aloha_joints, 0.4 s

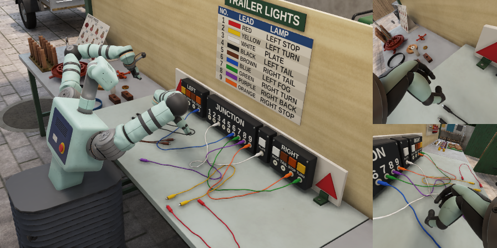R joints 138 54 -106 116 -134 125 -29, 542 -167 907, 53 0 -85, -18 -98 -11, 11, tips 14 23 91, 14 57 92, 5 36 62. L joints 146 92 -105 117 -129 114 -79, 540 313 992, 33 -30 -90, -16 -95 26, 12, tips 15 -22 90, 14 -57 91, 5 -37 62. Torso joints 98. Base. Camera -385 -1573 1918, 47 73 -50, 84 -54 0
[2.545, 1.607, -1.829, 2.039, -2.243, 1.993, -1.371, 0.15, 0.015, -0.022, 0.090, 0.014, -0.057, 0.091, 0.005, -0.037, 0.062, 2.408, 0.944, -1.848, 2.023, -2.343, 2.184, -0.503, 0.14, 0.014, 0.023, 0.091, 0.014, 0.057, 0.092, 0.005, 0.036, 0.062, 0.098, 0.000, 0.000, 0.000]

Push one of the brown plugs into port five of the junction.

[2.545, 1.608, -1.829, 2.039, -2.242, 1.992, -1.371, 0.15, 0.015, -0.022, 0.090, 0.014, -0.056, 0.091, 0.005, -0.037, 0.063, 2.423, 0.611, -1.774, 1.876, -2.220, 2.336, -0.388, 0.13, 0.014, 0.023, 0.090, 0.014, 0.057, 0.092, 0.005, 0.037, 0.062, 0.098, 0.000, 0.000, 0.000]
